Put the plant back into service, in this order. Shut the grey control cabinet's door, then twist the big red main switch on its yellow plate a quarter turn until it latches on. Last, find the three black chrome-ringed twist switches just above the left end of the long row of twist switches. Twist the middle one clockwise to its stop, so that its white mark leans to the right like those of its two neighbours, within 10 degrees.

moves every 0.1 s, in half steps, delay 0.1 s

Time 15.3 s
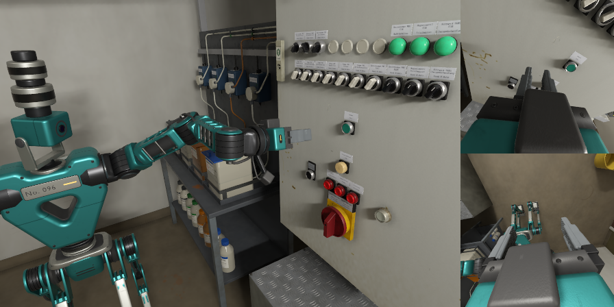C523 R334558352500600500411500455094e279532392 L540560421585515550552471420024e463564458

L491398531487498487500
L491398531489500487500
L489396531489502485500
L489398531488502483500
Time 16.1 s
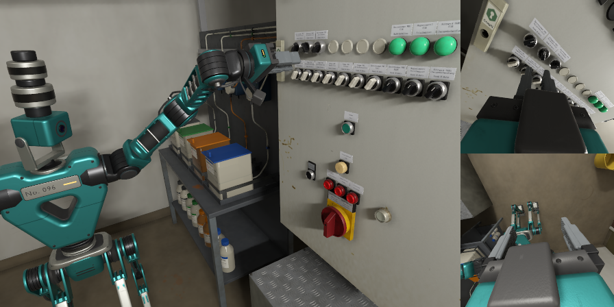C523 R334558352500600500411500455094e279532392 L537517434588504547541447426024e456551464

L524474522495502490500
L532488517
L532496517
L523500512
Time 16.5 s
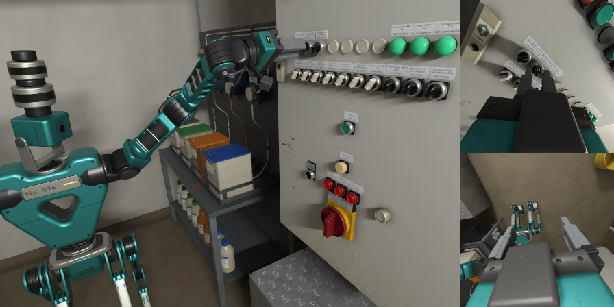C523 R334558352500600500411500455094e279532392 L542512438589501545537443427024e456550464

L515502507
L506500503
hold
L500500500
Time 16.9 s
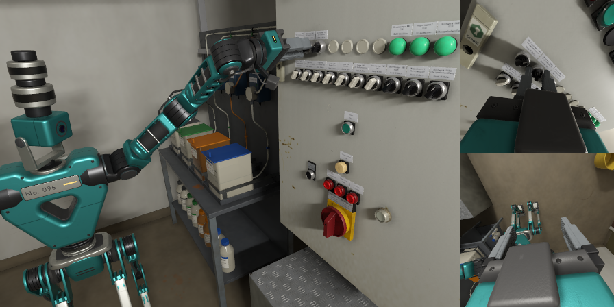C523 R334558352500600500411500455094e279532392 L545512440589500545537443427024e456551463

L500500500500500500476
hold
L502500500
hold
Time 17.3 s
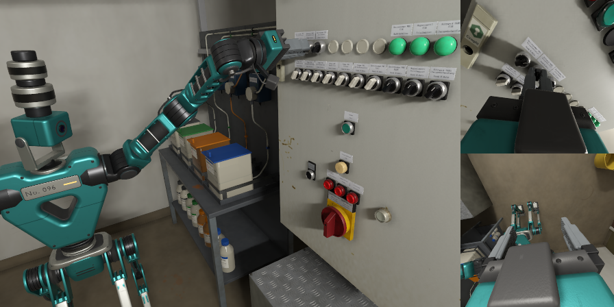C523 R334558352500600500411500455094e279532392 L545512440589500545537443427009e456551463

hold
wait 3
L502500502517500509500
L502500502538500519500
L502500502555500527500
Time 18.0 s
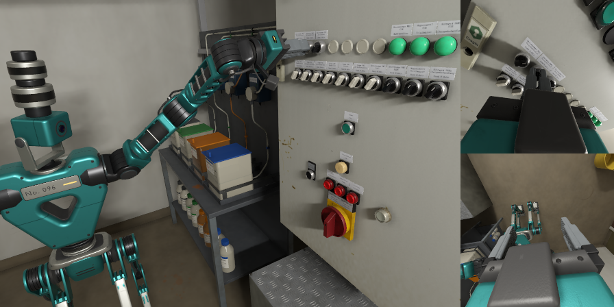C523 R334558352500600500411500455094e279532392 L545512440589500545538447424009e456551463

L502500502567500534500
L502500502578500539500
L502500502580500541500
L500500502578500539500
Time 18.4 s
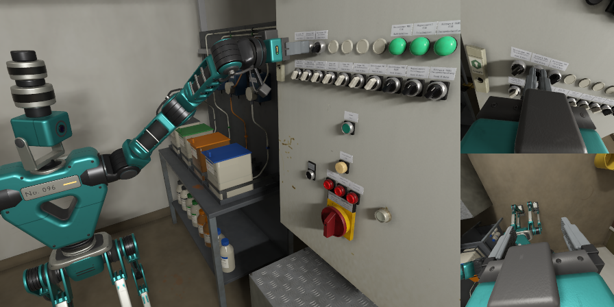C523 R334558352500600500411500455094e279532392 L545512440589500545545499411009e455550463

L500500502569500536500
L500500502555500527500
L500500502538500519500
L500500502519500510500
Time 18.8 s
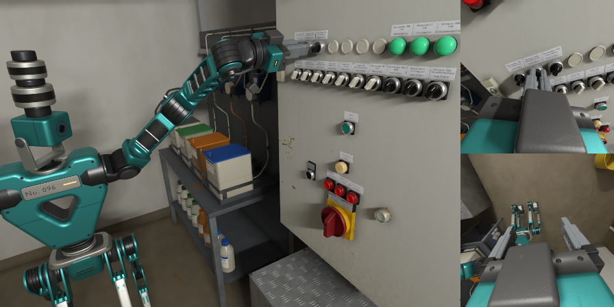C523 R334558352500600500411500455094e279532392 L545512440589500545538554425009e454549463

hold
hold
L500500504504500502512
hold
hold
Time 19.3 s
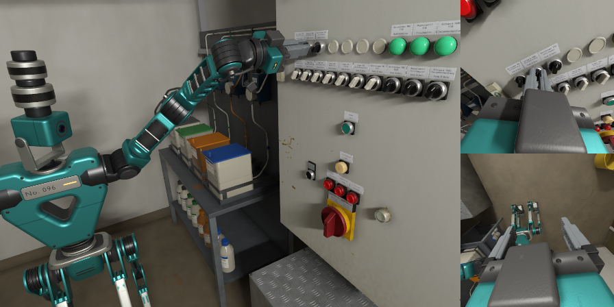C523 R334558352500600500411500455094e279532392 L545512439589500545536560429009e454548463

hold
L498500496
L485500491
L469500485500500500540
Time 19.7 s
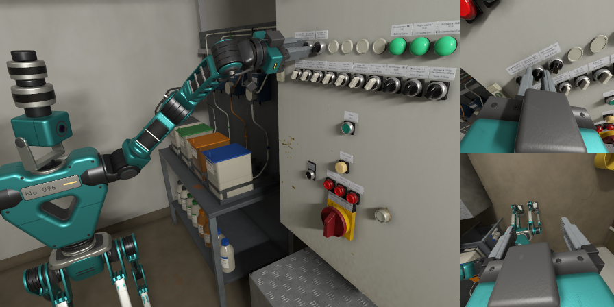C523 R334558352500600500411500455094e279532392 L545512440589500545535562430021e454548464

L443500471500500500540
L422498461500500500540e493488511
L418498457500500500532
L426500462
